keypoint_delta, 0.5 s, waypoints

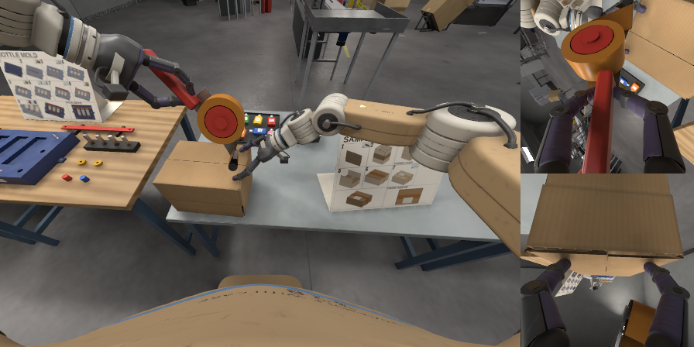R -67 425 375, -75 65 8, -10 0 -99, 104, tips 0 -60 146, 0 61 146. L -169 200 373, 59 70 40, -72 68 -13, 15, tips 0 14 144, 0 -17 147. Base. Head 0 52. Camera 636, 0 79 61, 100 0 0

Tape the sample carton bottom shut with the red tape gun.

R499507499504504494505504503t500501500i500496501 L490519505533457523510473511t500475487i500545468 B500500500 E499500
